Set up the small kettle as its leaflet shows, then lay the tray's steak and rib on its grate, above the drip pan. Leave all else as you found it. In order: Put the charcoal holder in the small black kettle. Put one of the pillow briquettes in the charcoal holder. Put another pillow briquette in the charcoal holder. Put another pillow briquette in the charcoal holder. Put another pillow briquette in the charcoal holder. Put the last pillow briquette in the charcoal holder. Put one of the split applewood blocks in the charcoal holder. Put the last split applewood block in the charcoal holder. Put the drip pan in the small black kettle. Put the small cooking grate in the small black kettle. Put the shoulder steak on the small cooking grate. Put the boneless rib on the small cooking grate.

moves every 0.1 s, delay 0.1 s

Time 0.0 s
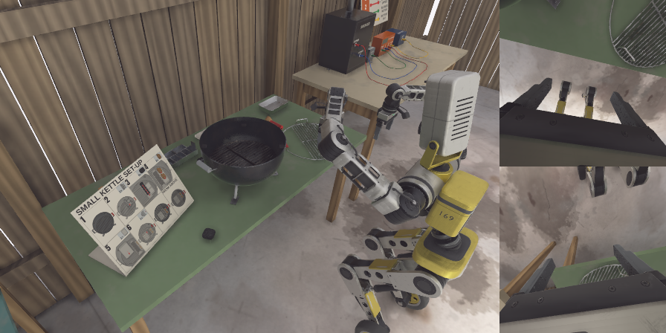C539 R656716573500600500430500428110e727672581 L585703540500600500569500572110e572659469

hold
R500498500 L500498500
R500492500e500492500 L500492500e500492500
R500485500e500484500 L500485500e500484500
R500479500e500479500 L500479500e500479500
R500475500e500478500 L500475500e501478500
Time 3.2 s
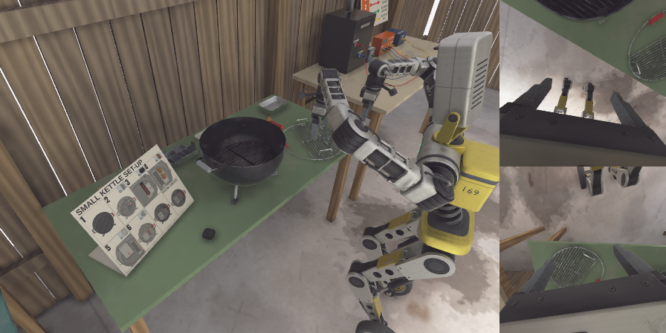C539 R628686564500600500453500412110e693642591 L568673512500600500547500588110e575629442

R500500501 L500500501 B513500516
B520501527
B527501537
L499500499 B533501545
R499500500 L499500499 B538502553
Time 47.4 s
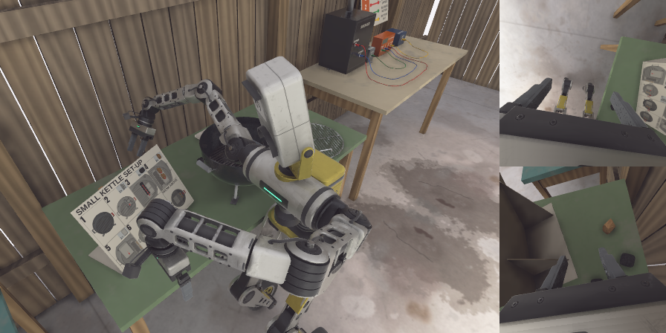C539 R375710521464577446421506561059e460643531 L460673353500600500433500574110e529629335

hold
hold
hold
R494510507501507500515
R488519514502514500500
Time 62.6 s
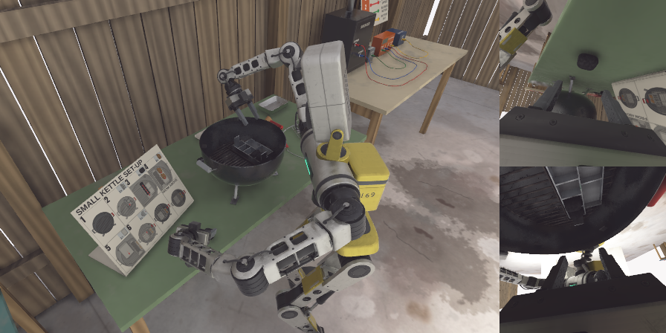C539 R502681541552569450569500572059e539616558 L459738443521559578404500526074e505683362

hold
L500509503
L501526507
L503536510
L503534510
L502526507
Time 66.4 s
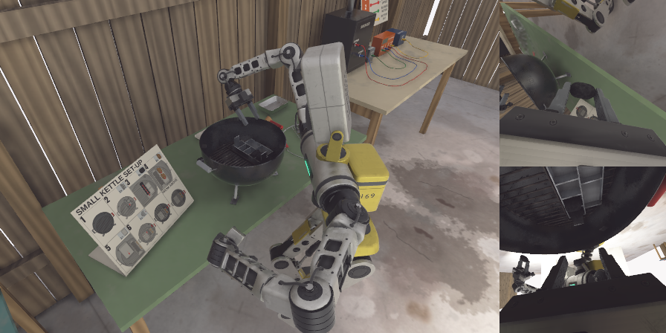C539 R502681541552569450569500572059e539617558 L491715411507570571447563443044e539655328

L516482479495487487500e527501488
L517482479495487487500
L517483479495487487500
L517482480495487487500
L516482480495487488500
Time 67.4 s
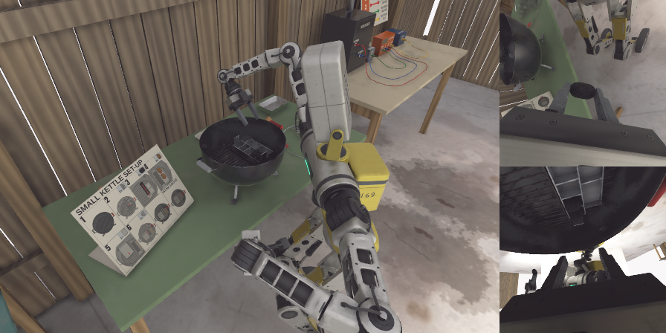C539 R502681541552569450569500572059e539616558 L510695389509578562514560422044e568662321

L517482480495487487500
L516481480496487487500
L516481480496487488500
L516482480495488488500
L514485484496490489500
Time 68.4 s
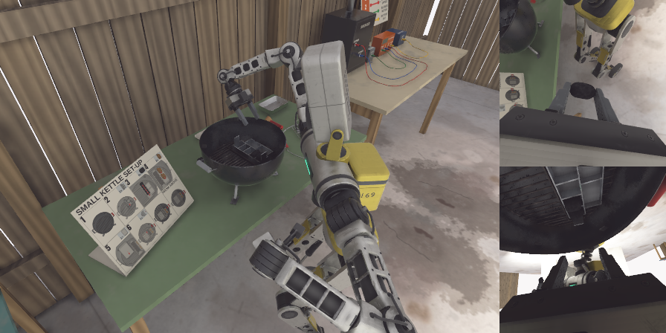C539 R502681541552569450569500572059e539616558 L522682375515581557555542427044e576668321

B500500499
B501500496
B501500490
B501500484
B501500479
B501500474
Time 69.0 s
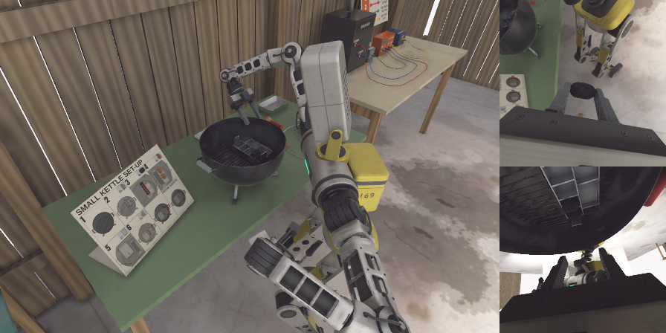C539 R505681544550569448572500570059e544616560 L519682377517581557552542425044e569668321

L499500500 B501500468
R501500501 B502500463
B502500459
B502500455
B503500450
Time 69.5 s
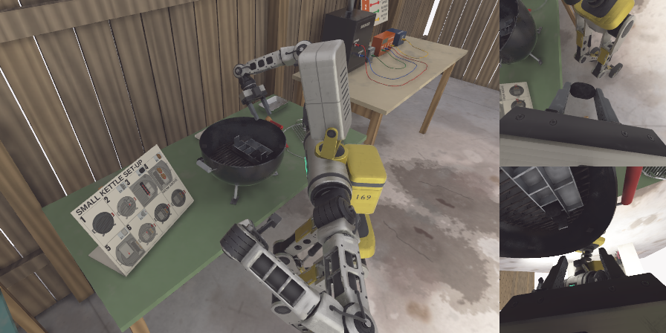C539 R517681553543569442581500559059e559616563 L508682386524581554541542419044e549667324

L500500501 B503500445
B503500441
B503500438
R501500500 B503500434
B504499430
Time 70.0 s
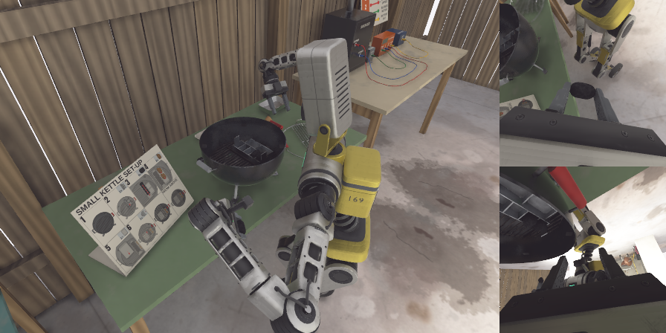C539 R539681563529569434592500540059e583616564 L494682403535581547522542412044e519667333

B504499427
B504500425
R500500500500501500500 B504500423
B504500421
R500500500500500500500 B504500419
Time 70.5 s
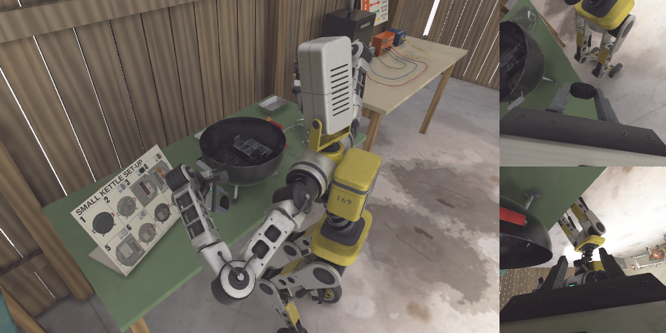C539 R570681570508569429599500511059e613616558 L481682428547581535497542409044e485667355

B504500417
B504499415
B504499415
B504500415
B505500415
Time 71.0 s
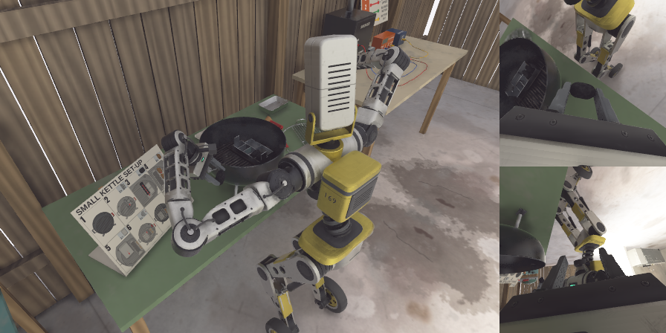C539 R606681566485569430598500480059e643616541 L477682460556581518468541415044e457667389

B505500414
L500500501 B504500415
B504499416
B504499418
B504500419
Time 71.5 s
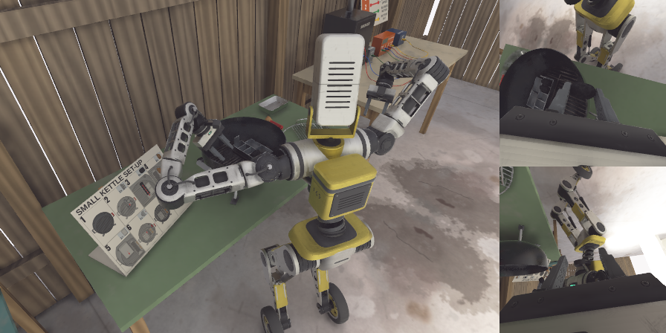C539 R638681551463569438586500449059e666616515 L482682492559581499442542430044e441667431

B504500421
B504500423
B504500426
B504500428
B504500432
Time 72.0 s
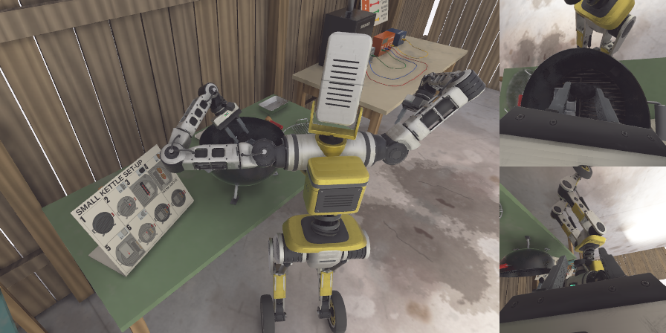C539 R662681529447569451568500426059e678616487 L496682518556581482424542449044e438667471

B503499435
B503499439
B503500442
L499500500 B503500447
B502500451
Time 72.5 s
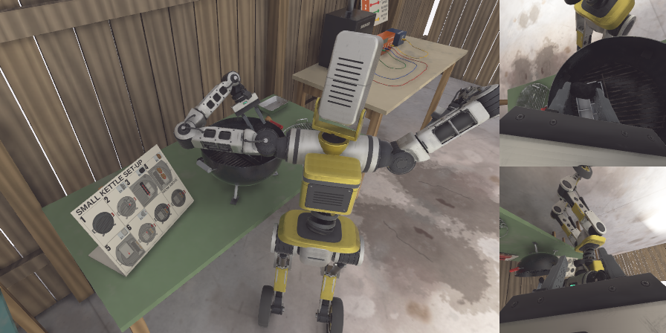C539 R676681506437569465548500413059e682616463 L512682535550581469415541469044e445667502

B502500456
R500500500 B502500460
R500500501 B502500465
B502500470
L500500499 B501500476
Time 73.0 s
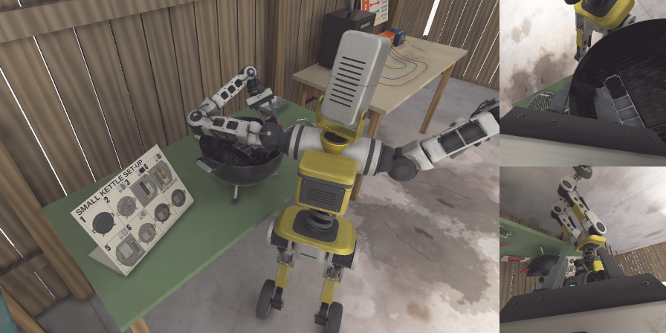C539 R683681490432569475534500406059e681616448 L524682544545581462411542482044e453667521

B501500481
R499500500 B501500486
R499500501500499500500 L499500500 B500500491
R500500501
hold
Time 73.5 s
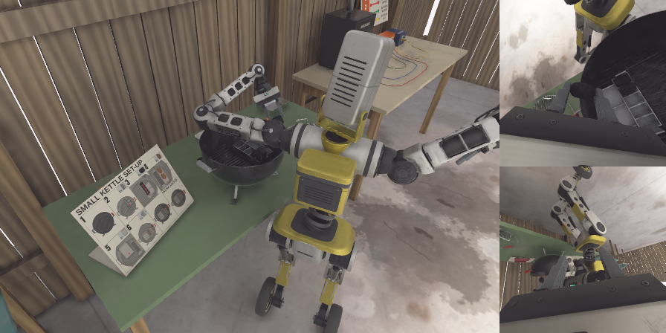C539 R684681484431569479530500405059e681616443 L529682547543581460410542487044e455668526

hold
hold
L488509498499498501500
L476518496498495503500
L475518496497492505500
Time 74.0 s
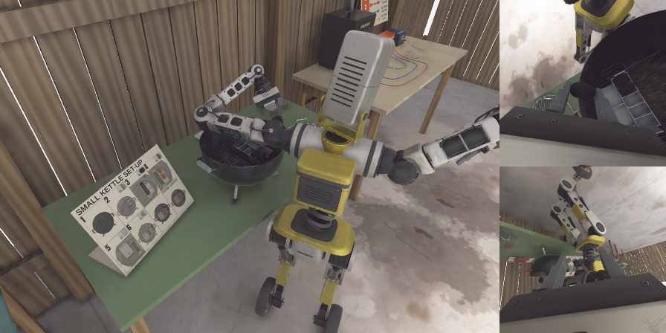C539 R684681484431569479530500405059e681616443 L525685546543581460410541485044e454672521

L480515498496489507500
L485512498495487508500
L488510498495486509500
L488509499495486509500
L488508499495485509500
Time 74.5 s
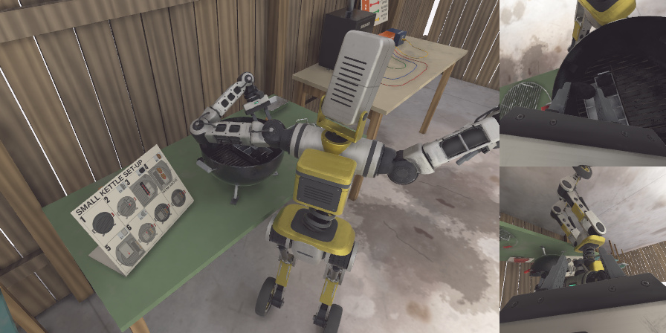C539 R684681484431569479530500405059e681616443 L516692544541583463412526461044e452678514

L488508499495485508500e497499488
L488509498495486509500e496495487
L488510498494486509500e496495487
L486511498495486508500e496496484
L482513498496488506500e496495481
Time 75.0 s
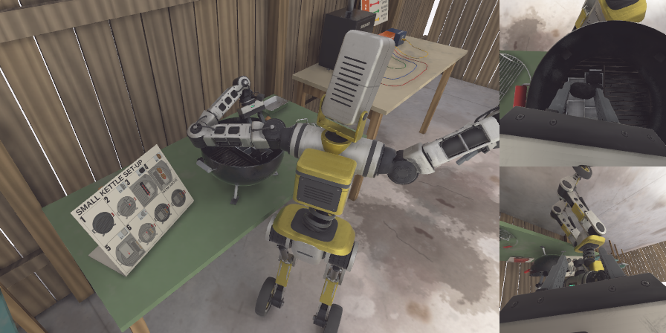C539 R684681484431569479530500405059e681616443 L509697543538586464423507436044e451677506

L479515497497491505500e496494478
L481514497e497491481
L486511498500499502500e498490487
L492506499
hold
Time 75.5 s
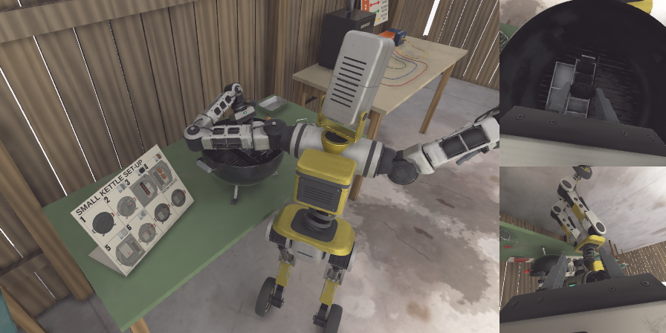C539 R684681484431569479530500405059e681616443 L500704542536587465431500428044e449673498

hold
hold
L500512500e500495498
L500523500e499491494
L500526500
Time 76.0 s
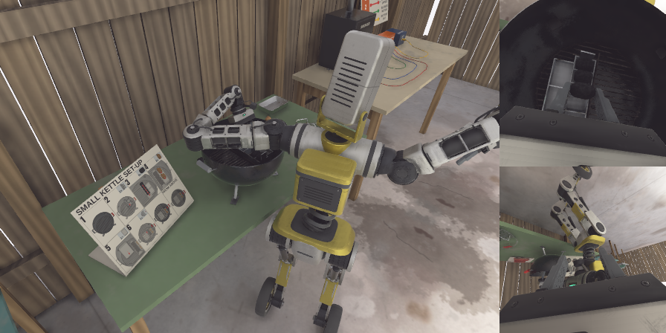C539 R684681484431569479530500405059e681616443 L500709542536587465431500428044e449671497

L500523501
L500519500
L500514500
L500509500
L500505500
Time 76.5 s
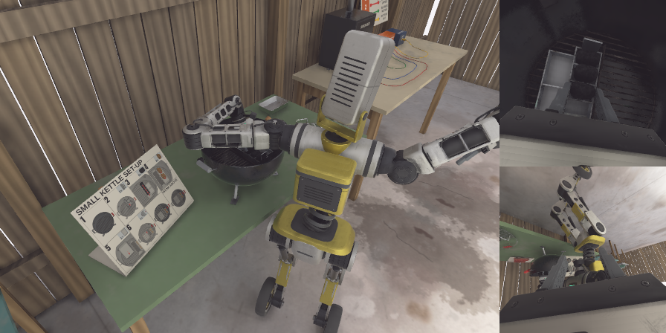C539 R684681484431569479530500405059e681616443 L500719542536587465430500428044e449670496

hold
hold
hold
L500500501500500500515
hold
L500500500
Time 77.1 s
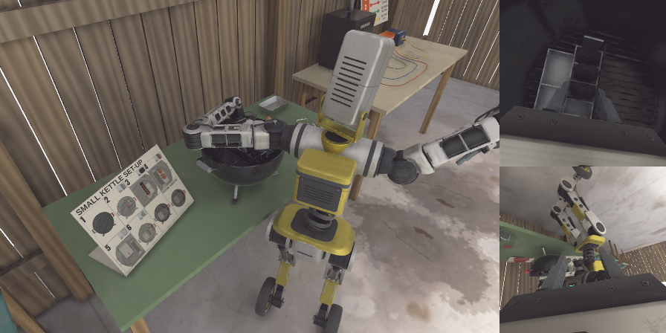C539 R684681484431569479530500405059e681616443 L500719542536587465431500428059e449670496

hold
L501490499500499500500
L504473499500498499500
L510460499500496499500e500503502
L518456497499492499500e500504505
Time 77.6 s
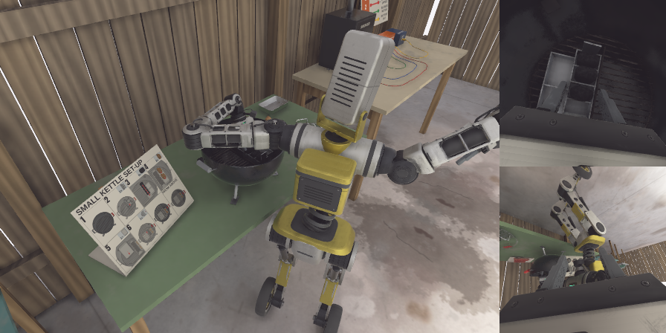C539 R684681484431569479530500405059e681616443 L501711542537587466432501426059e449670496

L520459499499489498500e500502506
L516465503499488497500e500499506
L502475513500487497500e500501504
L484487524499486497500
L470495532499486497500
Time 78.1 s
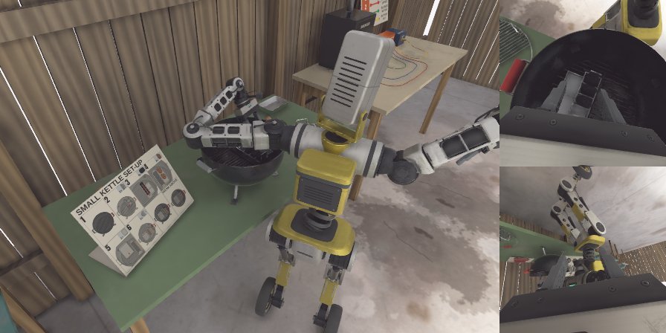C539 R684681484431569479530500405059e681617443 L506693545547585476450503414059e449671498

L464499536500487497500e500492502
L462500537500487498500e500492506
L462501537500486498500
L461501537500486498500
L461500537501486498500
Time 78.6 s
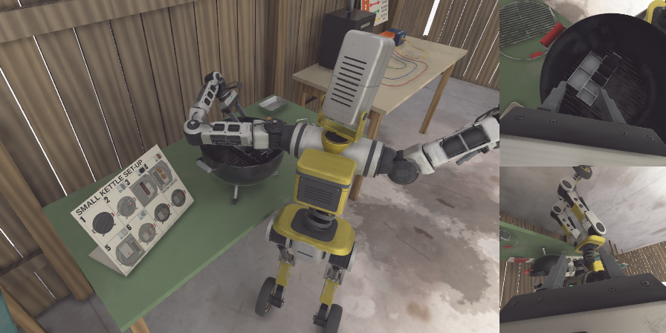C539 R684681484431569479530500405059e681616443 L485693564556582488474504404059e449667503

L461500537501486498500
L461500538500486498500
L461500538500487498500
L461501538500487499500
L463503533500486499500
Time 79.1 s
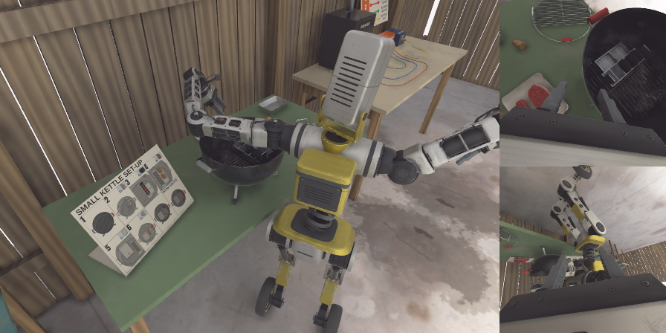C539 R684681484431569479530500405059e681616443 L463692584561579503499504400059e452665518

L465508525500486498500
L470517510501486498500
Re500500501 L477527493501486499500e492505479
L480535479500486499500
L483538473500486498500
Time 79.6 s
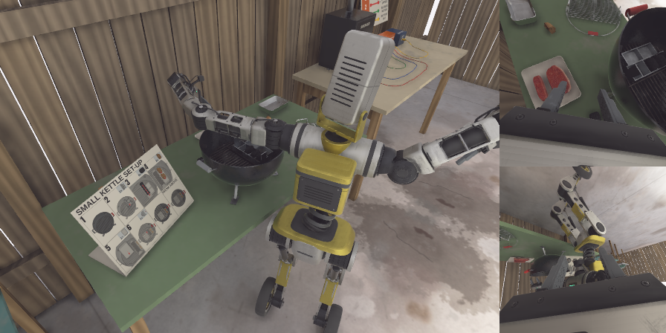C539 R684681484431569479530500405059e681616444 L447701589561577519525504403059e452666515

L483539471500486498500
L483539471500487497500
L483539471500487497500e497510467
L484539471500486498500e498515467
L484537471500487498500
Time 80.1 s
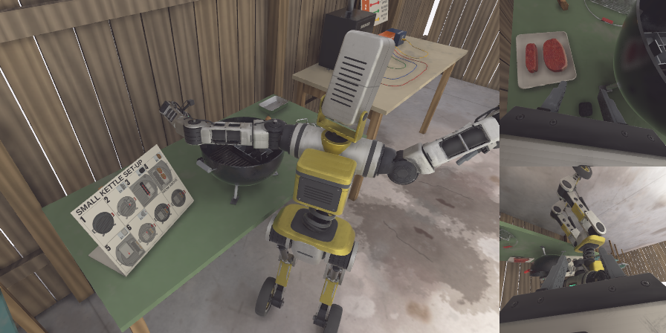C539 R684681484431569479530500405059e681616443 L439723573558574535549502413059e449671495

L484536472499488498500
L487530478500490498500
L491521485500493499500
L495511492500496500500
L498504497
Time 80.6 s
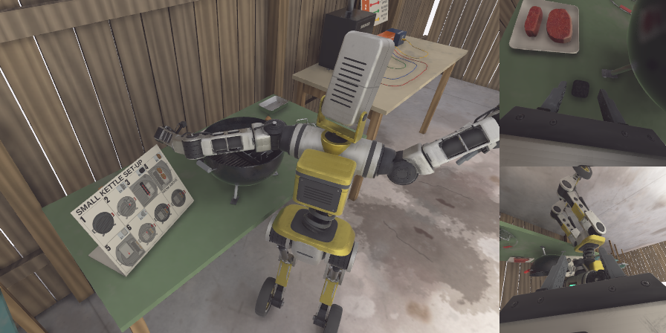C539 R684681484431569479530500405059e680616443 L433738561553572545565500424059e450676486

hold
hold
L503513502499500500515
L505526503500501500500
L506530505500501500500
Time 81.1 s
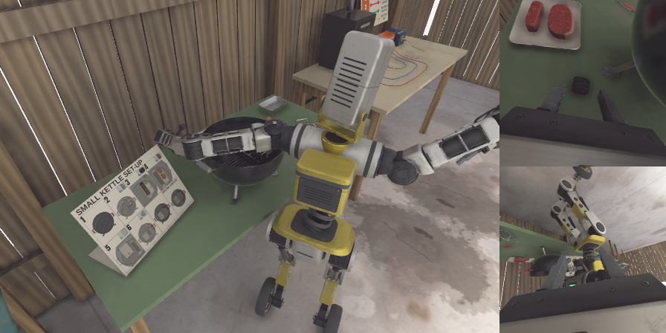C539 R684681484431569479530500405059e680617443 L433743561553572545565500424074e450678488

L506527505e503517509
L505522504
L504517503
L503511502
L502506502
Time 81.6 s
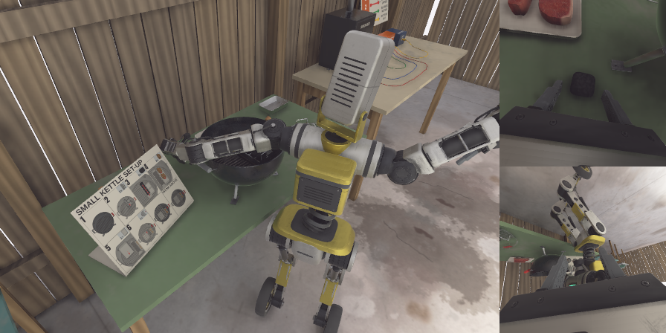C539 R684681484431569479530500405059e681616443 L436755563553572545564500423074e451685492

L501503501
hold
hold
L500500500500500500460
L500500500500500500460
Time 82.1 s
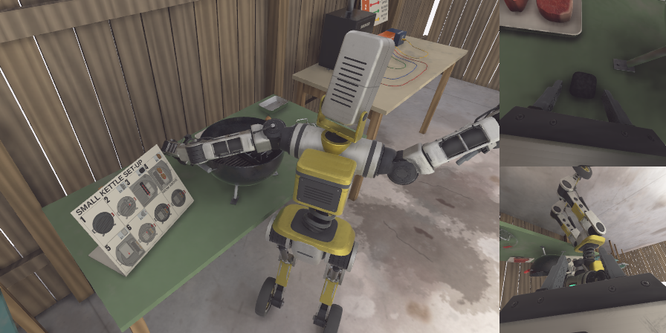C539 R684681484431569479530500405059e681616443 L436756564553572545564500423074e452685492

L500500500500500500460
L500500500500500500460
L500497500500501500490
L500482501500501502490
L500464504500502505490
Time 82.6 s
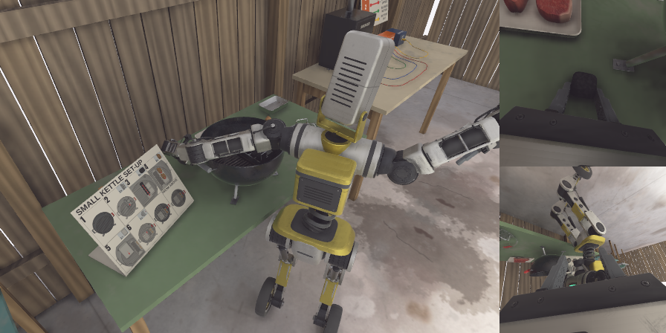C539 R684681485431569479530500405059e681616443 L436753564553573544564500423044e451683491

L500455507499505509500
L500453511498508512500e497470496
L500453513498509514500
L500452513499509514500
L500452514499510515500
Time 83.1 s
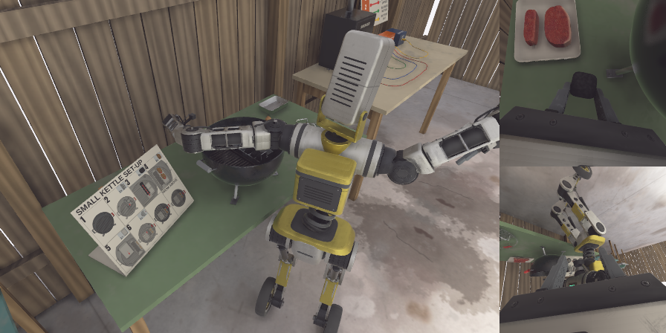C539 R684681484431569479530500405059e681616444 L436728569540585535551511415044e449666489

L500452514498510515500e500479510
L499452514498509515500e501483510
L499452514499509515500e501486512
L499452514498510516500e502486515
L499452515498509516500e502488520
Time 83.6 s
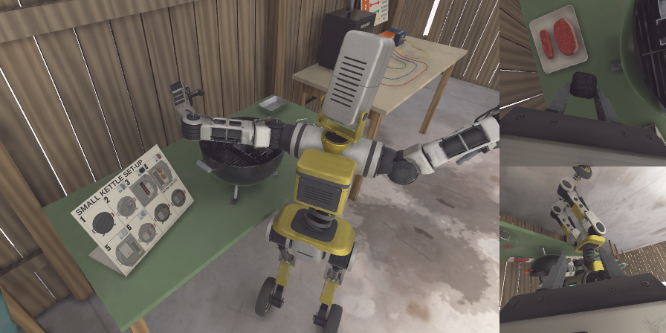C539 R684681484431570479530500405059e681616444 L435701577519595525530519407044e450656495

L499452515499509515500
L499452515499509515500
L503456515498509516500
L509463516498509516500
L521476518498510515500e507489520
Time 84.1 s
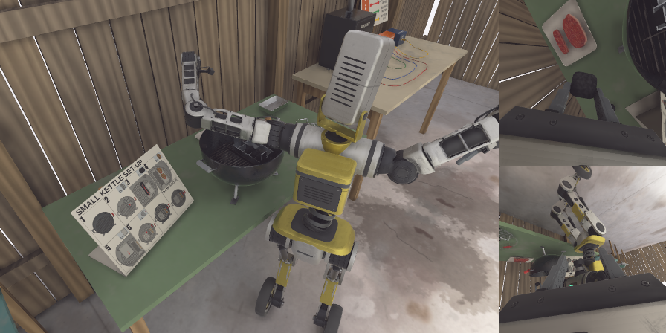C539 R684681484431569479530500405059e681616444 L436677585494598520508521402044e451651509

L533488520499510515500e507485515
L540495520499509515500e508484515
L543498520499508513500e510484518
L545500517499507510500e512481517
L548500513500505506500e514478516
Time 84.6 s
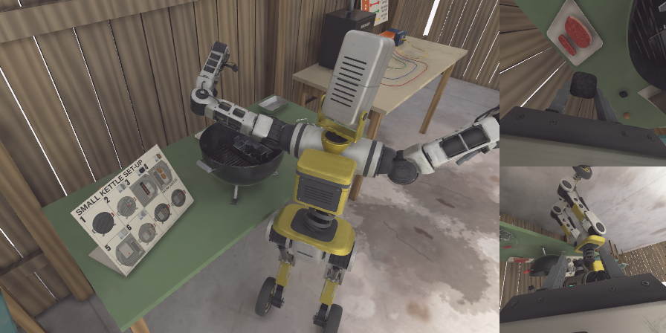C539 R684681485431569479530500405059e681616444 L457673596472594519487516402044e456642518

L551500506500502503500e513481514
L552500500
L553500496
L553499495
L551499495
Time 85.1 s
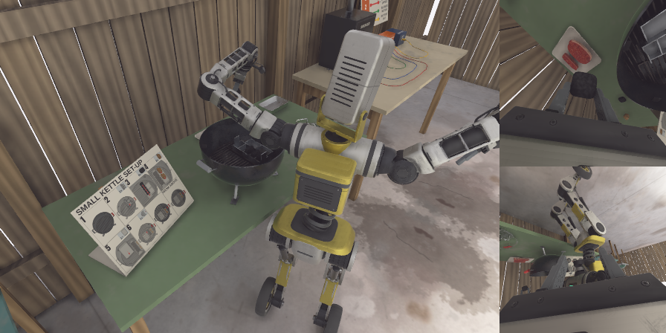C539 R684681484431570479530500405059e681616444 L486673597469593520485515402044e465631526

L548500495
L536500496
L523499497
L510499499
L503500500
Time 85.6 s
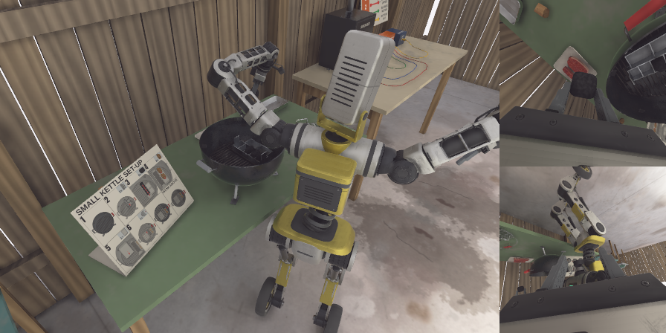C539 R684681484431569479530500405059e681616444 L502673596469593520485515402044e473623530

hold
hold
hold
B500500493
B500500479
L501499500 B500500463
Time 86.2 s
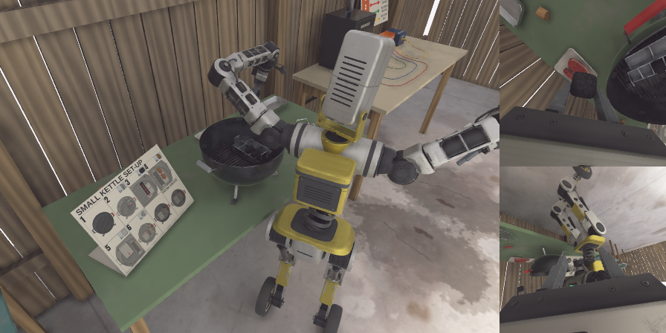C539 R684681481431569480527500404059e680616441 L506673598470593520482516403044e475623532

R501500499 B500500450
L501500500500501500500 B500500439
R500500499 L501500500 B499500433
B499500430
B500500432
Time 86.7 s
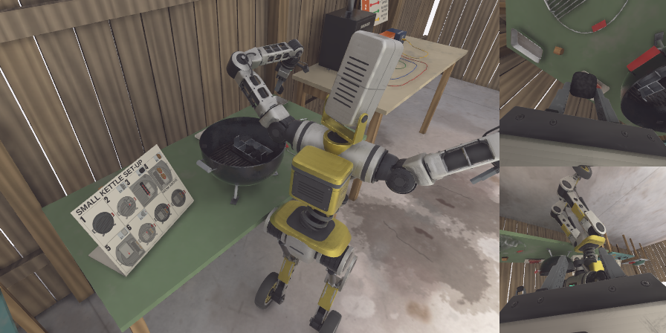C539 R686681454428569497504500400059e672616415 L539673608476593527460515410044e493623552

B500500438
B500500447
B500500459
L499500500 B500500474
R500500501 B499500489
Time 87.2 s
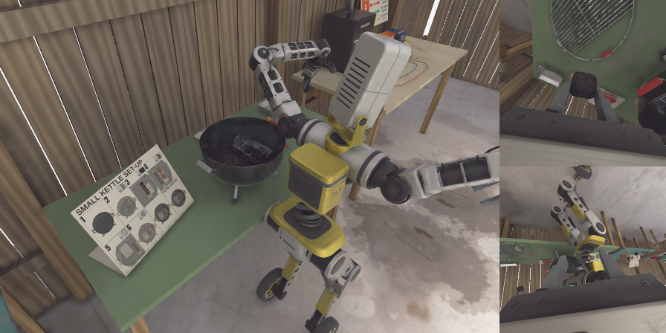C539 R683681433429569510486500401059e662616397 L566673611481593531444516418044e511623564

R500500502 L498500501 B495500499
B488500503
B478500503
B469500503
B461500504
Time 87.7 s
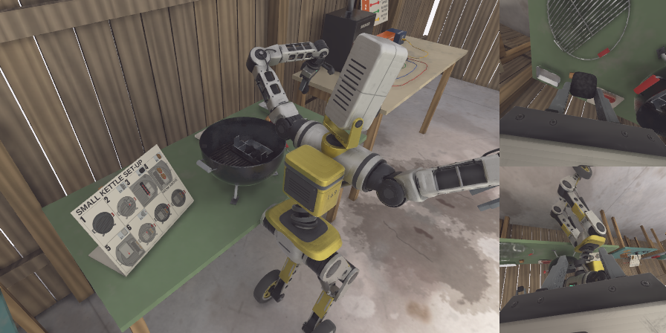C539 R676681428429569509487500401059e656616392 L558673606481593531445515418044e503623558

B454500505
B447500506
B442499506
B438499507
B434500507
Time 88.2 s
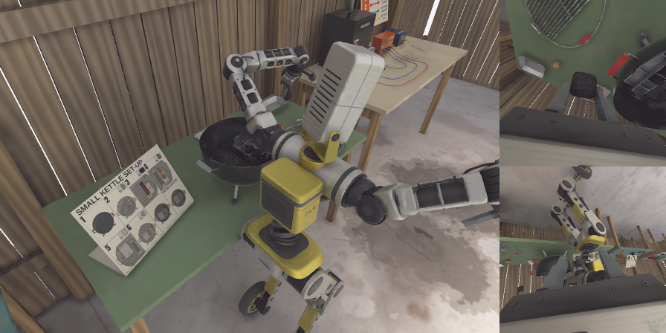C539 R655681411428569508489500401059e636616375 L533673586480593530446516417044e479623537

B432500507
B431500507
B431499508
B432499508
B435499507
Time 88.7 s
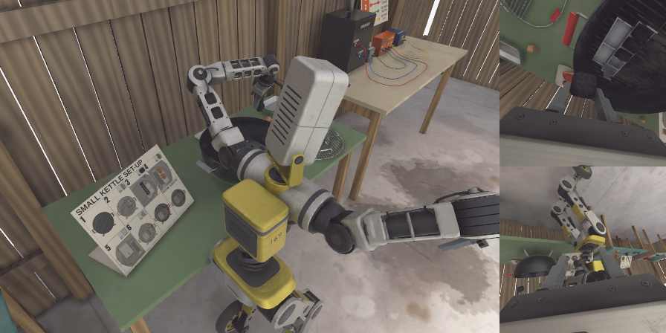C539 R628681388428569506492500400059e610616351 L501673559480593530449516416044e449623509

B439500506
B444500506
B450500506
B457500505
B465500504
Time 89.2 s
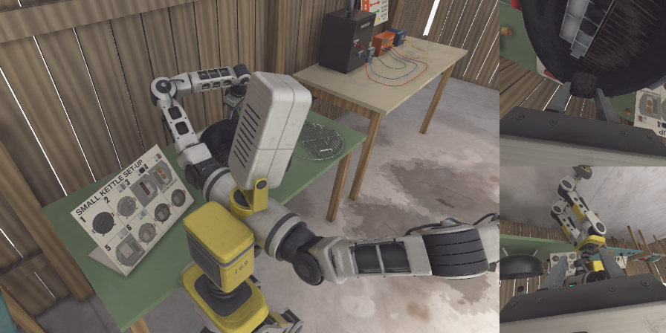C539 R607681370428570504494500400059e590616333 L477673538479593529451516414044e426623487

B473500503
B481500502
B490500501
hold
hold
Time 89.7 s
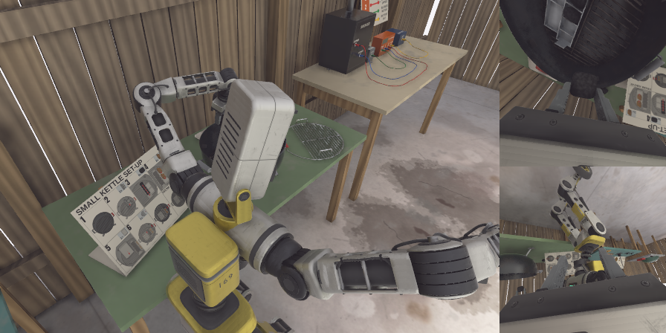C539 R601681364428570504495500400059e584616327 L470673531479593529451516414044e419623480

L509513507501503504500 B500500500
L518525514502505509500
L523532518503506511500
L525535519503507511500
L525535520503508512500e545508519
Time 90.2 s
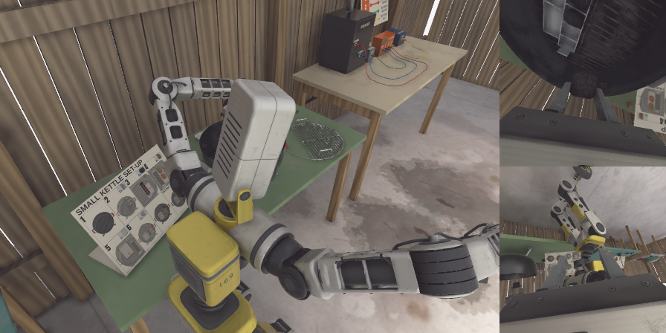C539 R602681364428569504495500400059e584616327 L479686539467588534442510419044e436620486

L526535520504508512500e541520523
L525533519504507511500e537524521
L522529517503506509500e534523516
L516521513502505507500e524519511
L509513508501503504500e515512506
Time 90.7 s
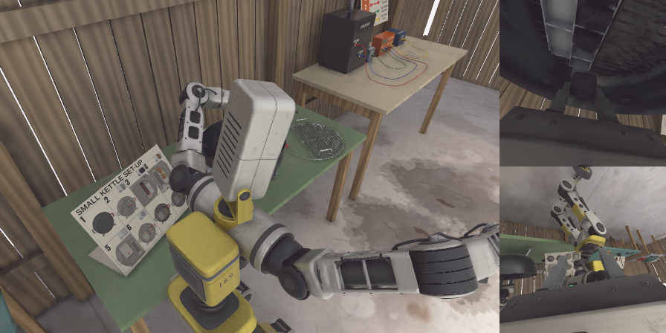C539 R602681364428569504495500400059e584616327 L490702549455579542432500427044e455632497

L504506504501502502500e507505502
hold
hold
hold
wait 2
L500512500
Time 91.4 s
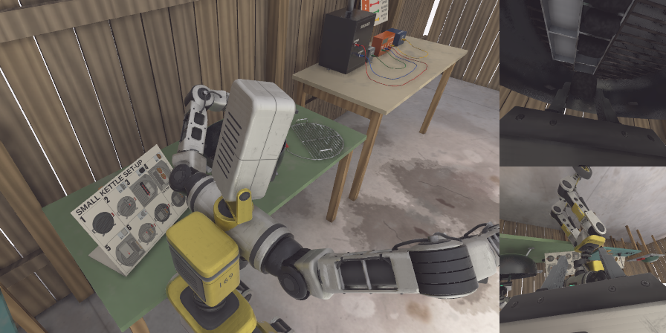C539 R602681364428569504495500400059e584616327 L492704550454578544431500428044e457633497

L501524500
L501527500
L500523500
L500518500
L500514500
